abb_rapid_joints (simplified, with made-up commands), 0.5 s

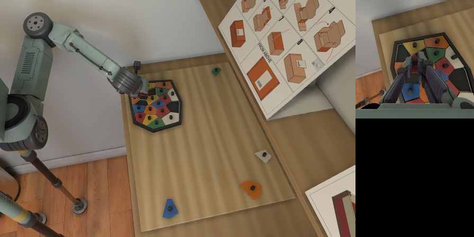R joints -76 111 85 132 -76 -100 60, 637 181 82, 27 57 -78, 90 -43 0, 12. Torso joints 595. Base. Camera 542 -578 859, 19 58 -80, 95 -31 0
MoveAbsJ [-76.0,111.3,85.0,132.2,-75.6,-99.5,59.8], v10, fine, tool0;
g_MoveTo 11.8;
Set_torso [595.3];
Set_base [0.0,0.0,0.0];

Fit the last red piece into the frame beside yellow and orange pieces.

MoveAbsJ [-76.1,109.9,88.6,133.4,-72.3,-99.4,57.1], v60, fine, tool0;
g_MoveTo 8.5;
Set_base [0.0,0.1,0.0];
